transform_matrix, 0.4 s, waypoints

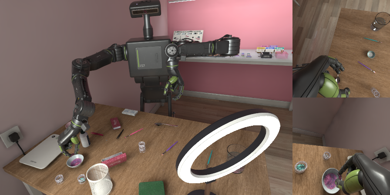R 650 -325 72, 0 -1 -100, 50 -86 0, 4, tips 15 33 124, 15 61 125, 7 44 70, -10 40 62, -22 40 57. L 402 126 226, 43 -48 -77, 29 -73 62, 47, tips 15 -16 124, 24 -77 125, 6 -78 125, -10 -40 66, -21 -39 59. Base. Camera 1202 111 621, -89 -12 -45, -10 99 -8
right matrix: 0.864 0.504 -0.005 0.650 0.504 -0.864 -0.009 -0.325 -0.009 0.005 -1.000 0.072; gripper: 0.004; thumb: 0.015 0.033 0.124; index: 0.015 0.061 0.125; middle: 0.007 0.044 0.070; ring: -0.010 0.040 0.062; little: -0.022 0.040 0.057
left matrix: 0.856 0.291 0.428 0.402 0.488 -0.731 -0.478 0.126 0.174 0.618 -0.767 0.226; gripper: 0.047; thumb: 0.015 -0.016 0.124; index: 0.024 -0.077 0.125; middle: 0.006 -0.078 0.125; ring: -0.010 -0.040 0.066; little: -0.021 -0.039 0.059
base: 0.000 0.000 0.000

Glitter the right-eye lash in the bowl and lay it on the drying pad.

right matrix: 0.864 0.504 -0.009 0.647 0.504 -0.864 -0.009 -0.325 -0.012 0.003 -1.000 0.034; gripper: 0.002; thumb: 0.015 0.034 0.124; index: 0.016 0.060 0.125; middle: 0.007 0.043 0.070; little: -0.021 0.039 0.057
left matrix: 0.856 0.291 0.428 0.402 0.488 -0.730 -0.478 0.126 0.174 0.618 -0.766 0.226; index: 0.024 -0.078 0.125
